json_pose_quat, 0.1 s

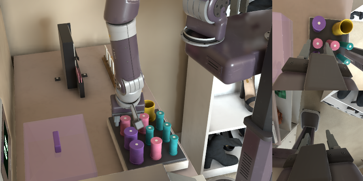R 257 -114 1076, -1 0 -100, 34 -94 0, 56. L 74 436 885, 39 -12 -91, -28 -96 1, 48. Base. Camera -773 819 1616, 75 -37 -56, -44 -90 0
{"right": {"position": [0.257, -0.114, 1.076], "rotation": [0.001, 0.985, 0.174, -0.005], "gripper": 0.056}, "left": {"position": [0.074, 0.436, 0.885], "rotation": [0.034, 0.968, -0.139, 0.208], "gripper": 0.048}, "base": [0.000, 0.000, 0.000]}

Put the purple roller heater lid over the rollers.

{"right": {"rotation": [0.001, 0.985, 0.174, -0.006]}, "left": {"position": [0.074, 0.437, 0.905], "rotation": [0.033, 0.968, -0.137, 0.206]}}
